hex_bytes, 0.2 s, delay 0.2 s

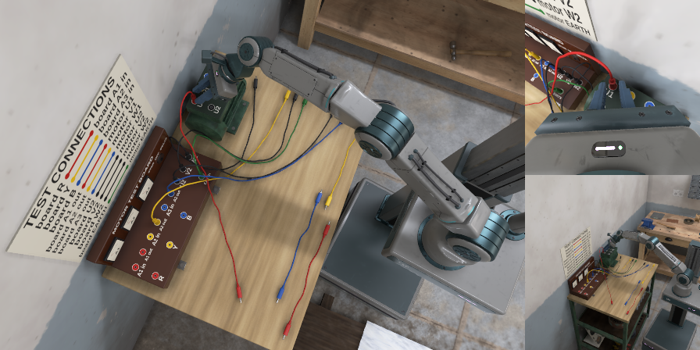R -154 981 505, -69 71 -14, -21 -1 98, 23. Base. Camera 1171, 2 96 27, 100 -2 0

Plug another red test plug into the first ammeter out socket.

81867A76D73E6D78FFCA3800800800
